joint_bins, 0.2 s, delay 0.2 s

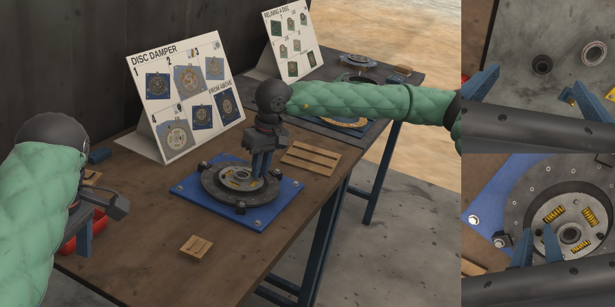R joints 109 85 -106 116 -88 91 -109, 608 -557 54, 0 0 -100, 64 77 0, 17. L joints 98 35 -84 102 98 -99 69, 754 71 176, 0 0 -100, 0 100 0, 110. Torso joints 572. Camera 406 534 707, 22 -85 -48, -94 -32 12

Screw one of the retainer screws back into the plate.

126 128 130 128 127 128 103 39 128 128 128 128 128 128 128 255 128
